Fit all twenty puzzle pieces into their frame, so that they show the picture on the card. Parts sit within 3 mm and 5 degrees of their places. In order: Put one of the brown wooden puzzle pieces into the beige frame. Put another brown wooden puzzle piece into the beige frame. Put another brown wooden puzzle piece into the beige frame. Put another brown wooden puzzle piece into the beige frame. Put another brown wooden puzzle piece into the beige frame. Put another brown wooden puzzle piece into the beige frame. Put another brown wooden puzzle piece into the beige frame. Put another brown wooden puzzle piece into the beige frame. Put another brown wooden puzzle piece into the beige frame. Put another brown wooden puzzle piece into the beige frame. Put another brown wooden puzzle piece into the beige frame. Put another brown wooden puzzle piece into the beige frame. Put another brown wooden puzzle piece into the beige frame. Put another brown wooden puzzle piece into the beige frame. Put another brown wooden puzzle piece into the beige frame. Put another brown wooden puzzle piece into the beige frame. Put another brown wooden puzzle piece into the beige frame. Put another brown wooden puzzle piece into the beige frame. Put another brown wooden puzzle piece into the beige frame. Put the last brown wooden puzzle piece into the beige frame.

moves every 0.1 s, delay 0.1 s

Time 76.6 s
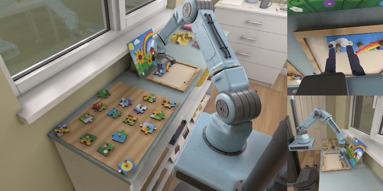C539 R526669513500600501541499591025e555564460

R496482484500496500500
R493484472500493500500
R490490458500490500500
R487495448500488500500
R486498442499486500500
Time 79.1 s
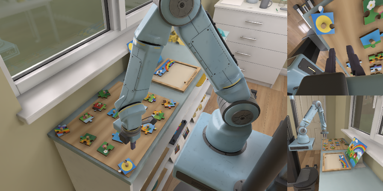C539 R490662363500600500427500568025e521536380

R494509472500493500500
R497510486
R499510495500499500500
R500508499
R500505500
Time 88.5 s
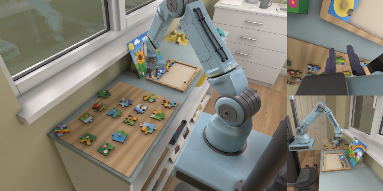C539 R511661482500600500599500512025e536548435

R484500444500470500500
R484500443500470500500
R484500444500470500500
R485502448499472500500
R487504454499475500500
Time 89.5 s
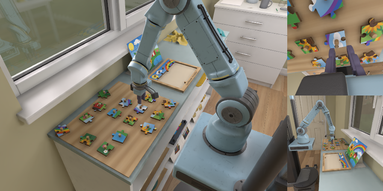C539 R498665433500600500551500586025e528540416

R500505500
R500502500
R500501500
hold
hold
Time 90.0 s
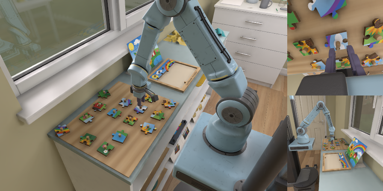C539 R497668433500600500551500586025e526542416

R500501500
R500504500
R499507500
R499509500
R500509500
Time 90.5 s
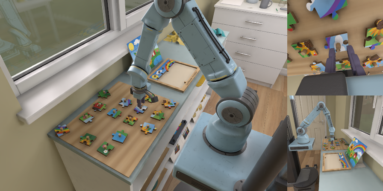C539 R497670433500600500551500586025e525543417

R500509500
R500507500
R500505500500499500482
R501502500
R501501501
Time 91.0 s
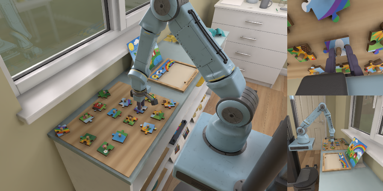C539 R497674433500600500551500586018e522546419

R501499501
R500498501
R500496500500500500496
R500494500
R500492500
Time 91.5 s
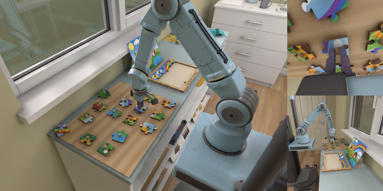C539 R498673433500600500551500586010e523545419

R500492500
hold
R500499500
hold
hold
R501496501500501500500
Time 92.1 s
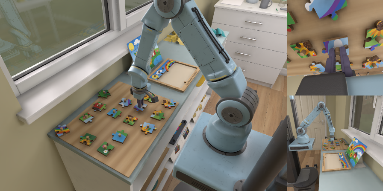C539 R498670433500600500551500586010e524543418

R502492503500502500500
R506487510500504500500
R510484520500508500500
R517484532500513500500
R523488542500518500500
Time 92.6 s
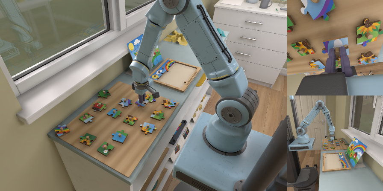C539 R500665438500600500557500582010e530540418

R527493550500521500500
R530497555500523500500
R530499556500523500500
R531500557500524500500
R531501556500523500500
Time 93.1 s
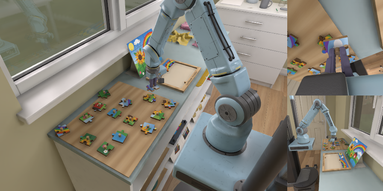C539 R515661465500600500584500554010e540541430

R530500555500523500500
R530500555501523500500
R530500555501524500500
R530500555500524500500
R530500556500523500500
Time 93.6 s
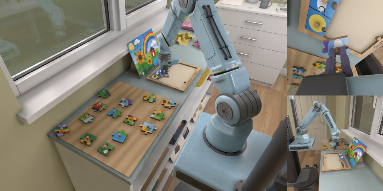C539 R532661496500600500599500512010e548549444

R531500556500523500500
R530500554500523500500
R529500554501523500500
R528501551501522500500
R524504542500518500500
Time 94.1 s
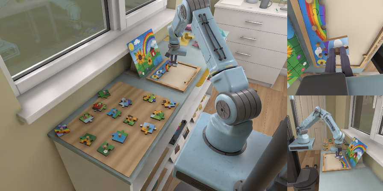C539 R548661526500600500595500468010e553564459

R518507533500514500500
R511510521501509500500
R506512511501504500500
R502513503
R500513501
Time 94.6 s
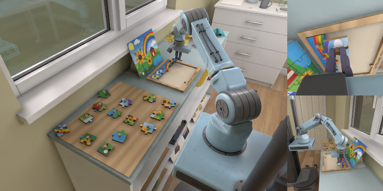C539 R557665542500600500585500447010e558579468

R499509500
R500506500
hold
hold
hold
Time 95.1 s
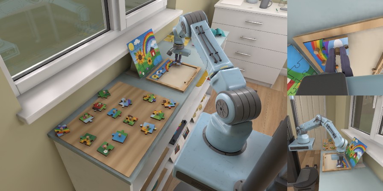C539 R557670542500600500585500447010e558581469

hold
R499501500
R499503500
R499504500
R500504500
R500504500
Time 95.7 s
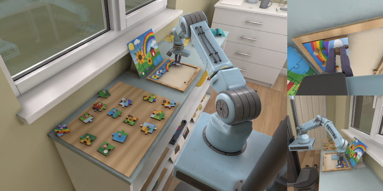C539 R557671542500600500585500447010e558582470

R500504501
R500503501
R500503500
hold
R500502500
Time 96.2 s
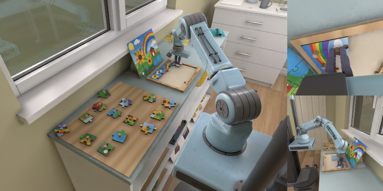C539 R557673542500600500585500447010e558583470

hold
R500500500
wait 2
R500499500500499500514
R500498500
R500498500500500500500
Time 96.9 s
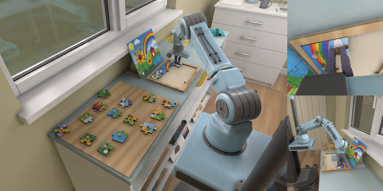C539 R557673542500600500585500448014e558583470

R499498501
R499495501
R499492500
R498486498
R496481495
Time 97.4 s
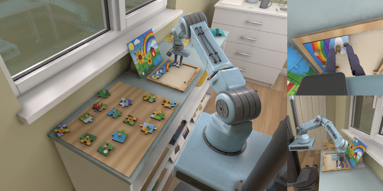C539 R556671542500600500585500448024e557582470

R489480487
R481482478500499500500
R471489467500498500500
R465494459500498500500
R460497453500498500500
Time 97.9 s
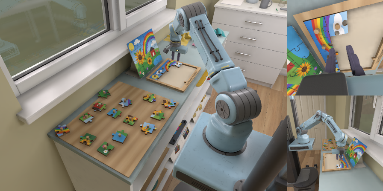C539 R548662533500600501586500449024e552570462

R459499451500498500500e478474472
R459500451499498500500
R459500451499497500500
R458500451
R459500451500498500500
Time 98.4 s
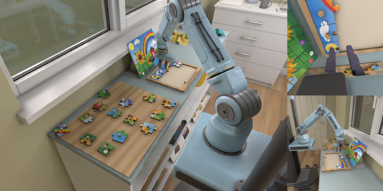C539 R526661506500600500588500452024e539556446

R459500451500497500500
R459500451
R459500452500498500500
R458500451500498500500
R458500450499497500500
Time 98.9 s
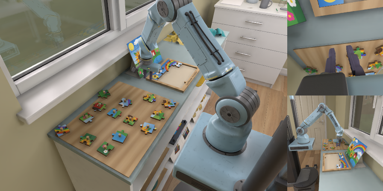C539 R503661479500600501590500456024e526550429

R459500451
R461502454500498500500
R466504459500498500500
R474507469500498500500
R482509479
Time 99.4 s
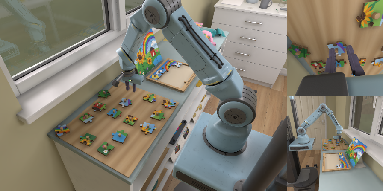C539 R481662453500600500591500460024e515549412

R490510489
R496510495
R499508499
R500506500
hold
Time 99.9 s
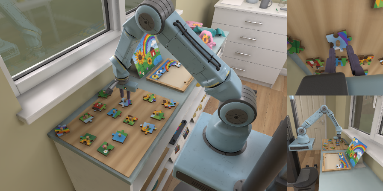C539 R476667447500600500592500460024e510552409

hold
hold
R500502500
R500504500
R500506500
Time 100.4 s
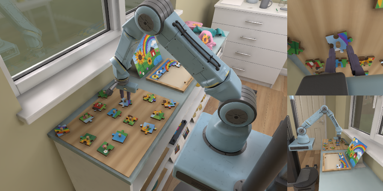C539 R476668447500600500592500460024e510553409

R500508500
R500510500
R500510500
R500507500
R500504500500500500483
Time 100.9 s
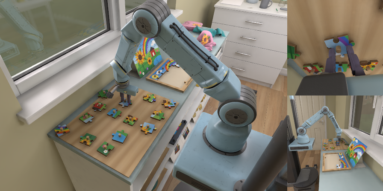C539 R476673447500600500592500460024e508555411

R501502500
R502501500
hold
R501499500
R500496500
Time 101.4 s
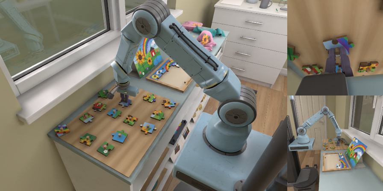C539 R477674447500600500592500460010e508556411

R500493500500500500496
R500492500
R500492500
hold
hold
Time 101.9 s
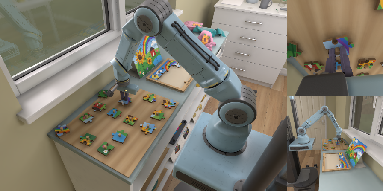C539 R477670447500600500592500460010e509554410

hold
hold
R500496500500499500500
R502492501500498500500
R506487506500494500500
R510484512500489500500
